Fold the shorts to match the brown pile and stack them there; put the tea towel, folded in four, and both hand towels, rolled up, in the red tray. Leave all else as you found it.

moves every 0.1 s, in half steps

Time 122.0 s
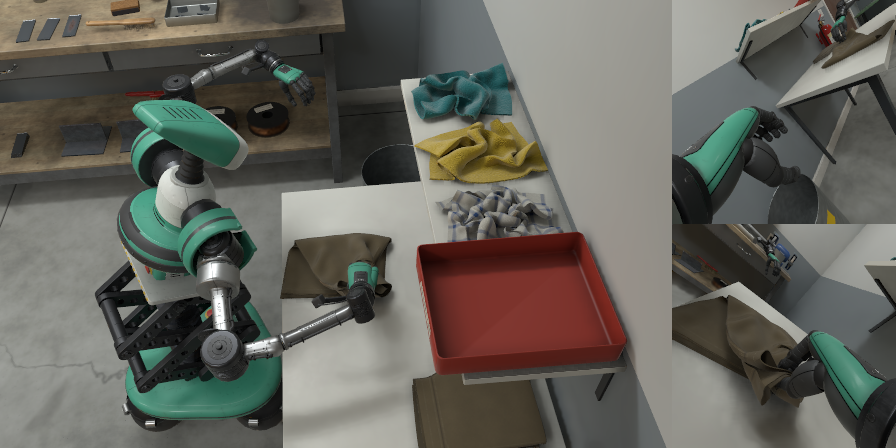C548 R496852508501593537503463593000t514536625i520551626m504551626r488548622l473549610e419826442 L451849703536587466437550559057t515489624i521417625m504417625r487416622l473415609e357820685

R502520487500502500500
R501520491
R501518496
R499514498
R499508498
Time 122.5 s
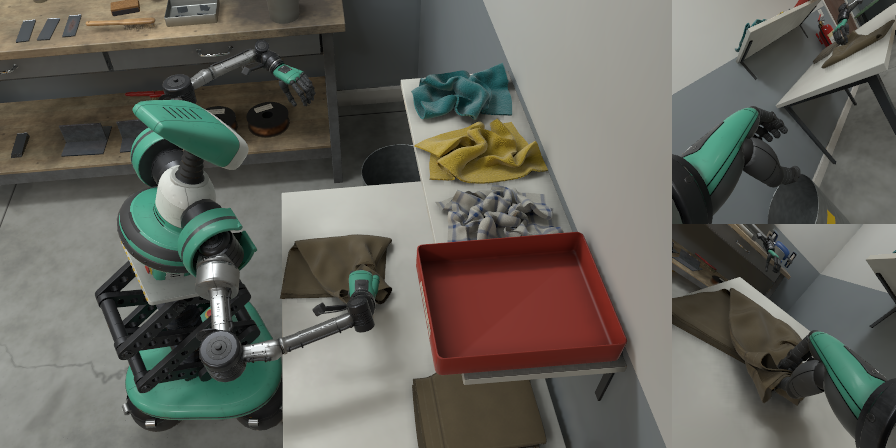C548 R496857507502593537504462593000t514536625i520551626m504551626r488548622l473549610e418827442 L451849703536587466437550559057t515489624i521417625m504417625r487416622l473415609e357820685

hold
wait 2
Rr500500499
Rt502511496i501498499m500502499r499508501l498507501
Rt501491500i501517502m500518501r499522501l497520502
R500498500498500501500t501476500i501530500m500530501r500531501l500533500
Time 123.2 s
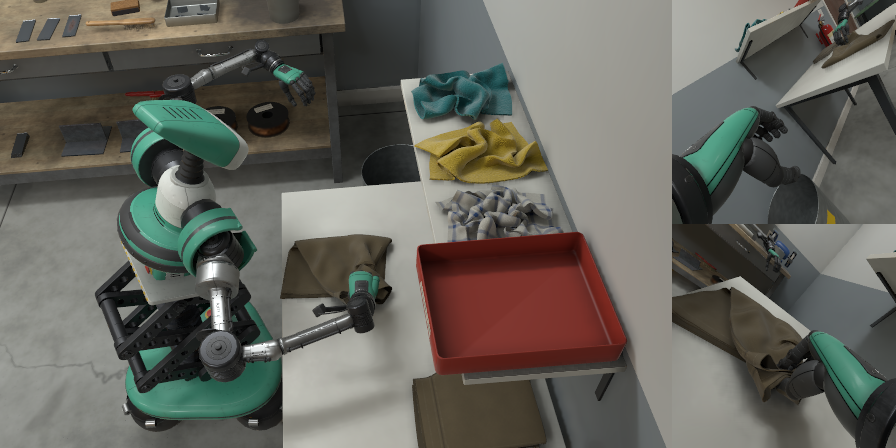C548 R496857506502593537504463593010t514533624i521557627m504560626r487561623l470562611e418827442 L451849703536587466437550559057t515489624i521417625m504417625r487416622l473415609e357820685

R499498498t501474500i500531499m500524500r500529499l501525500
R499498498497500499500i500519498r501516498
R499500498497500499500t500493500i500508498m500507499l501507498
R499498498498500501500t500499500m500504499
R501498496498500501500r500501500
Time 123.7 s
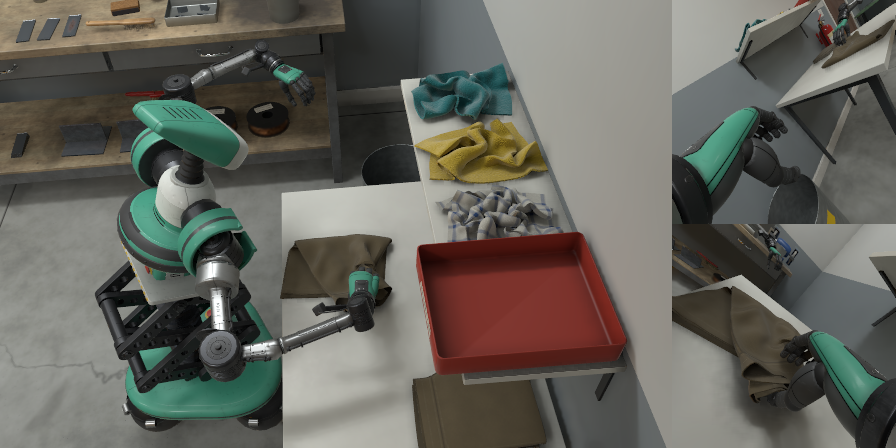C548 R496857506502594535504465593057t515510625i521583626m504582625r488583622l472585609e418826442 L451849703536587466437550559057t515489624i521417625m504417625r487416622l473415609e357820685

R501498496
R501498496498500501500
R500498494496502501500
R499498490496502499500
R499496484496502499500
